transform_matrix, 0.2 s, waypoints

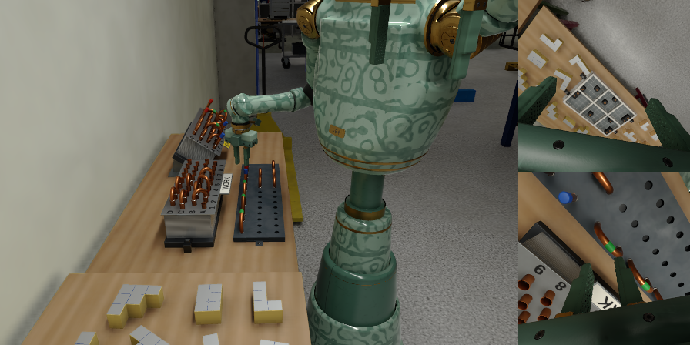R 204 -420 139, 1 -1 -100, -49 87 -1, 27. L 414 414 636, 0 0 -100, -1 100 0, 110. Base. Camera 848 739 727, -47 -77 -43, -85 53 -2
right matrix: -0.873 -0.487 0.007 0.204 -0.487 0.873 -0.006 -0.420 -0.003 -0.009 -1.000 0.139; gripper: 0.027
left matrix: -1.000 -0.010 0.004 0.414 -0.010 1.000 0.001 0.414 -0.004 0.001 -1.000 0.636; gripper: 0.110
base: 0.000 0.000 0.000

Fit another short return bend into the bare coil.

right matrix: -0.699 -0.715 0.004 0.135 -0.715 0.699 -0.002 -0.436 -0.001 -0.004 -1.000 0.099
left matrix: -1.000 -0.001 0.000 0.414 -0.001 1.000 0.001 0.414 0.000 0.001 -1.000 0.636
